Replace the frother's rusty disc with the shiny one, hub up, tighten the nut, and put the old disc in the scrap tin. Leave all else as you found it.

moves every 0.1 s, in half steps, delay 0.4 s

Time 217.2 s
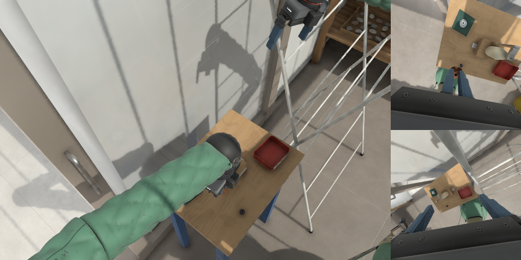C557 R552665425474597497583524551110e674671451 L505729342500600500558500581011e432626251

L502602499502496499500e508562533
L501594497e508560529
L501574497501498502500e508548527
L502552499501498502500
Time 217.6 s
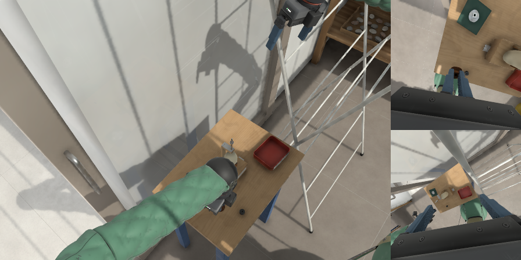C557 R552665425474597497583524551110e674672451 L504752340500600499556500583011e432639256

L502536499
L499528498
L501512497
L501502497500500500516
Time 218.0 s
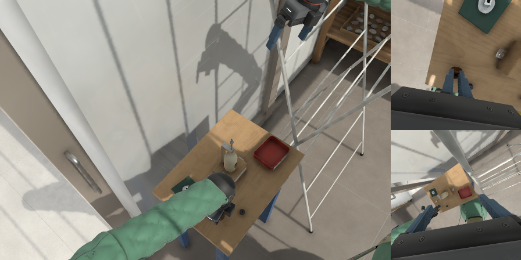C557 R552665425475597497583524551110e674672451 L504770340500600500554500584011e434649260

hold
hold
hold
hold
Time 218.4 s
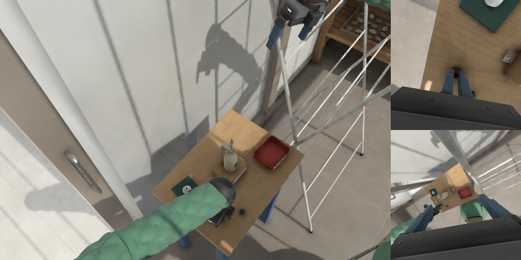C557 R552665425474597497583524551110e674672451 L504775340500600500554500584011e434651261

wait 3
L502498499
hold
hold
L502498499
hold
L502496499
L501486497
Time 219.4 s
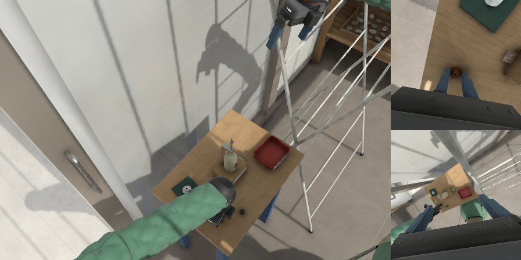C557 R552665425474597497583524551110e674672451 L504775340500600500554500584027e434651261

L500474500
L492462507e496476501
L479458518e498472505
L458468536e497470510
L437480555e500478517
L424488568e501482525
